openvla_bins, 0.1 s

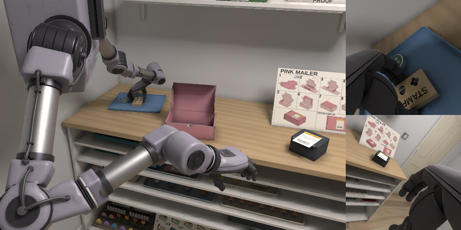R 152 167 792, 26 76 59, 79 -53 33, 52, tips 15 13 124, 24 80 126, 5 80 125, -14 81 121, -35 81 109. L -206 -87 1789, -1 90 44, 99 6 -10, 48, tips 15 -14 124, 23 -77 126, 5 -77 125, -11 -40 61, -27 -38 56. Base. Camera 1593, 1 -90 -44

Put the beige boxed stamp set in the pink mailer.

128 128 128 128 128 128 138 128 128 128 128 128 128 128 128 128 128 128 128 128 128 128 128 128 128 128 128 128 87 128 128 128 128 128 128 128 128 128 128 128 127 128 128 128 128 128 128
